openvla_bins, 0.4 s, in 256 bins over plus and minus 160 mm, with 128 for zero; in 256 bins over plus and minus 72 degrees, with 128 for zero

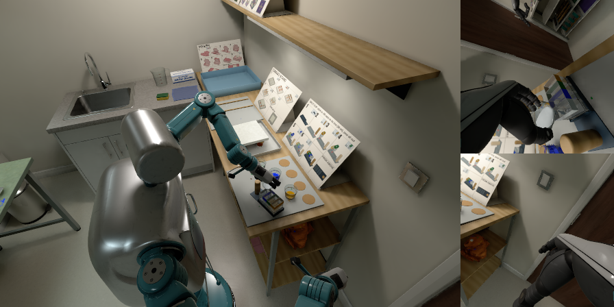R 295 400 736, -2 55 84, 96 -24 17, 71, tips 15 -12 123, 16 105 124, 6 43 74. L 171 133 1056, 33 41 85, -80 -36 48, 48, tips 15 -14 124, 21 -77 125, 4 -77 125. Base. Camera 1832, -6 -75 -66

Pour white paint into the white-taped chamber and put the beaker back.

128 128 128 128 128 128 188 128 128 128 128 128 128 128 128 128 128 128 128 130 129 127 88 128 128 128 128 128 128 128 128 128 128 128 128
